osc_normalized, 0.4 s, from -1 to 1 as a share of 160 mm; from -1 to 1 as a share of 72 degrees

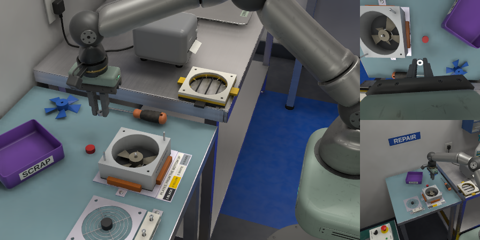R 644 162 902, -1 0 -100, 99 11 -1, 16. Base. Camera 191 894 1586, 24 -72 -65, -95 -32 0

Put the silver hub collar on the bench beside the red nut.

[0.098, -0.046, -0.397, 0.006, -0.001, -0.192, 1.00, 0.000, 0.000, 0.000]
